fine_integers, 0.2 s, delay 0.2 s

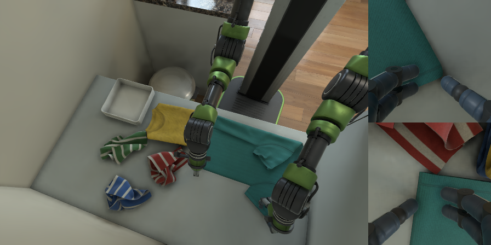R 690 -159 28, -6 -2 -100, -94 -34 7, 26, tips 0 -22 146, 12 21 147, -12 21 146. L 755 147 28, -6 -4 -100, 85 52 -7, 25, tips 0 22 146, 12 -20 146, -12 -20 146. Base. Camera 829 -109 831, -32 -20 -93, -43 90 -5
69034,-15905,2764,25283,-17665,-594,2615,0,-2219,14552,1151,2104,14666,-1152,2109,14637,75454,14697,2756,-15294,-27107,980,2535,0,2208,14561,1151,-2046,14647,-1151,-2028,14638,0,0,0

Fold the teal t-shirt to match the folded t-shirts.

69001,-16109,2255,25282,-17663,-597,2662,0,-2253,14503,1152,2140,14676,-1151,2145,14647,75381,14680,2120,-15294,-27105,982,2545,0,2215,14513,1151,-2080,14657,-1152,-2062,14648,1,2,-1
